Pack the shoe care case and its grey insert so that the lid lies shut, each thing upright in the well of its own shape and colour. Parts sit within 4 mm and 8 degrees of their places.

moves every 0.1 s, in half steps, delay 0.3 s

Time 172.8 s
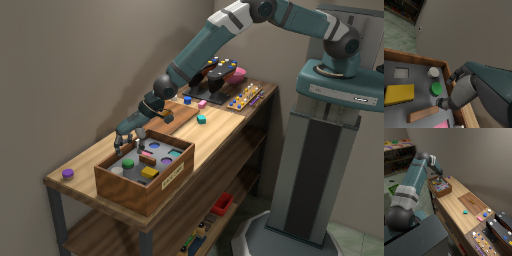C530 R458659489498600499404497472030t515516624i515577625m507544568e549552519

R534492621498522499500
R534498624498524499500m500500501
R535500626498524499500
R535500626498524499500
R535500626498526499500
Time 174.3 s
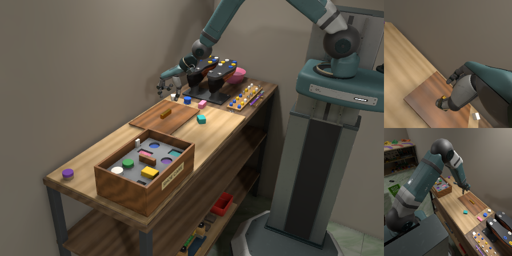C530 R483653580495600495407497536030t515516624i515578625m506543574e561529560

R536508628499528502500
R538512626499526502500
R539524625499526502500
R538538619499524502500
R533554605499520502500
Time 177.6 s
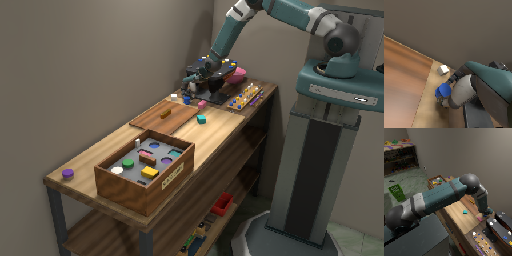C530 R502685641490599495433497574020t515522624i515571625m506543574e563558596

Rt501516496i502484496
R500488497m500500497
R500466497m500500497
R498436486500498500500i502485496m500500497
R492408467500494500500m500500497
R486398442500490500500
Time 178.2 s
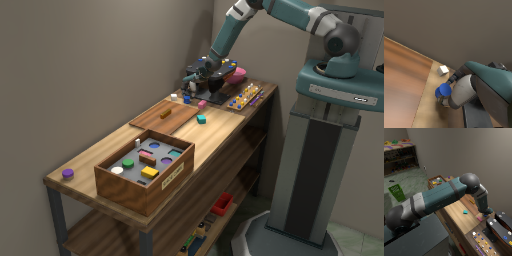C530 R502684641490599495433497574017t515524624i515569625m506543571e563557595

R480406417498486499500m500500497
R475424396498482499500
R472442384500478500500m500500497
R470458374500476500500
R469470369498476499500
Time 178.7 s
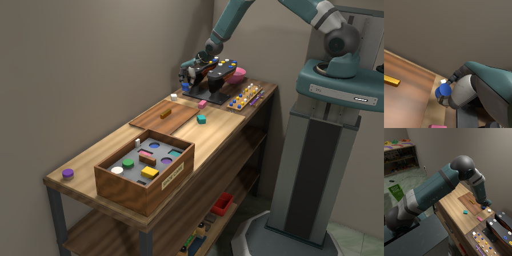C530 R499661628491599494428497569018t515524624i515569625m506543566e567538586

R467478368498474499500t502515497m500501498
R467486365500474500500
R467494365500474500500
R468498363498474499500
R468500363498474499500
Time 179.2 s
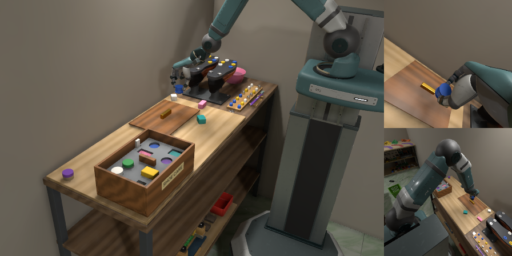C530 R492651596492599493414497551018t515524624i515569625m506544563e566527570

R468500363500472500500
R468500363499472502500
R468500363499474502500
R468500363499474502500
R470502364500474500500
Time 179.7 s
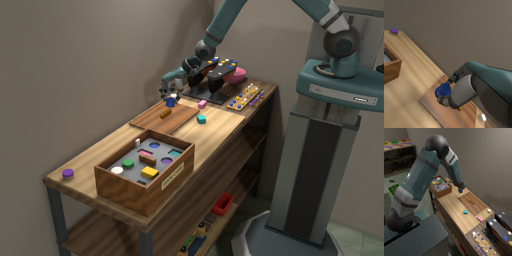C530 R484651562495599491404497529018t515524624i515569625m506544563e562525555

R472510371498476499500
R475520381498480499500
R479534402499484502500
R485552431499488502500
R493556460
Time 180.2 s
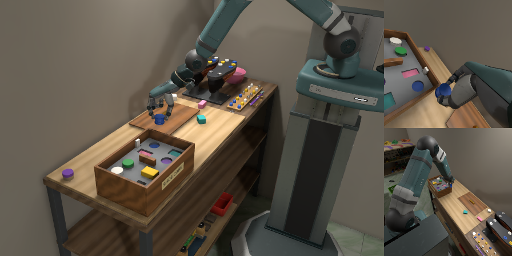C530 R476652528497599490400498507018t515524624i515569625m506544563e559529540

R496546482500496500500
R499528494
R501512498
hold
R502500501
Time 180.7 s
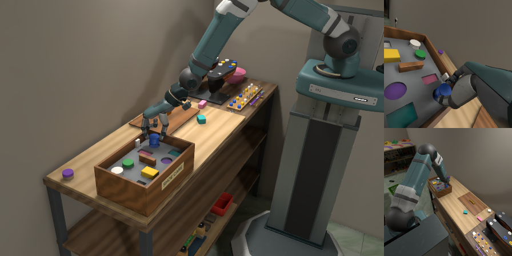C530 R474664516498599490400498499018t515524624i515569625m506544563e552539532

hold
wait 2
R500500500498502499500
R500500503496506495500
R500502503496506495500
hold
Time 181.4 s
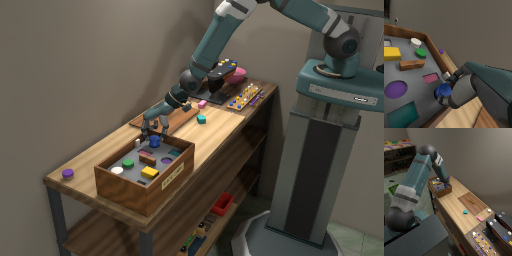C530 R474665516498599490400498499018t515524624i515569625m506544563e552540532

R500504500
R500504500
R500506500
R500506500
R500508500
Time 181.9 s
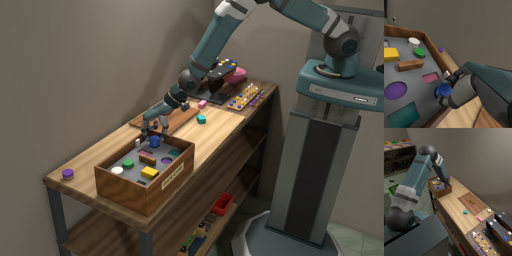C530 R474666516500599488400500502018t515524624i515569625m506544563e551540532

R500508500
R500510500
hold
hold
hold
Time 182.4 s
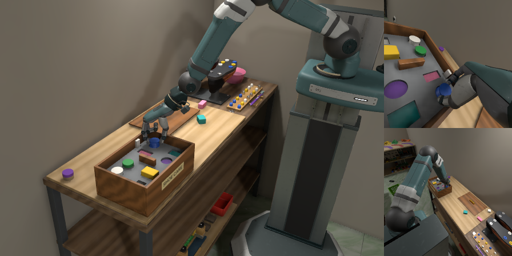C530 R474668516500599488400500502018t515524624i515569625m506544563e551542532

Rt501508499i501492499
R500498500498502499500t500499500i500499500
R500496500t500498500i500502500
R500492500500500500500t500496500i500504500
R502474501
R501454508500502500500
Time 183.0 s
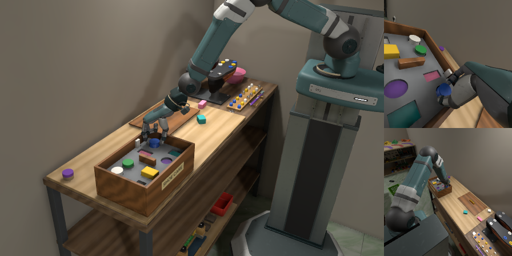C530 R474668516500599488400500503019t515523624i515569626m506544563e550542532

R504442535497510500500m500499505
R506444565493520502500i500501500m500499506
R509458594492528504500m500501507
R512474614491534506500m500500506
R514490628489538504500m500500505
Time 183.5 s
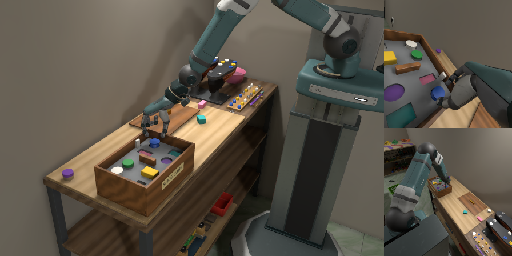C530 R474660519499599487400500506024t515519624i515573625m506544563e554536534

R513498635488540506500m500499504
R515500639490540507500
R517500640490540507500
R516500642491540508500
R514502641490540510500
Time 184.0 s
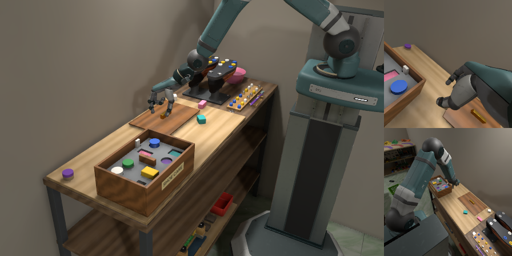C530 R476654547490597479407498536025t515519624i515574626m506543573e558530548

R517502640490540510500
R517502640490540510500
R517502640492538511500
R517502640492538511500
R516506638493536512500
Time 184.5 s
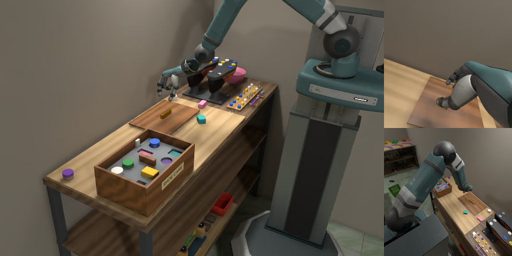C530 R479654582474594476426496567025t515519624i515574626m506543574e560531564

R516512638493534512500
R518524636493534512500
R517534633493532512500
R517552620494528511500
R515568604494524511500
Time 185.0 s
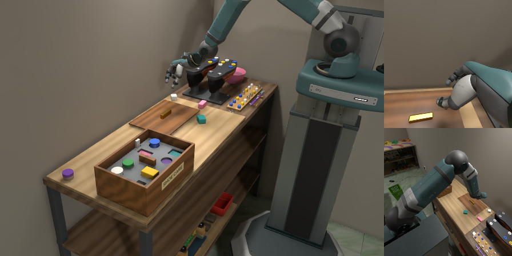C530 R482655618457588480452496588025t515519624i515574626m506543574e563537580

R512578574497518508500
R508576546499510504500
R506560522500504503500
R504542508
R502520504
